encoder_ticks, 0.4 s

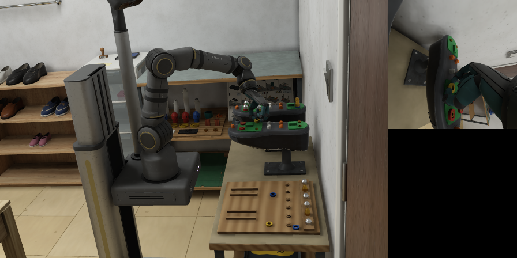R joints 17 6 49 107 -49 80 79, 422 63 176, -18 -30 -94, 77 -63 6, 6, tips 15 25 90, 15 51 91, 5 37 57. Torso joints 406. Base. Camera 515 -1448 790, -20 90 -38, 98 17 -11
2237,2111,2604,3260,1486,2959,2945,6,15,25,90,15,51,91,5,37,57,406,0,0,2048

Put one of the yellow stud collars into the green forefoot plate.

2228,2131,2606,3249,1474,2981,2943,3,15,27,90,16,49,90,5,37,56,406,0,0,2048
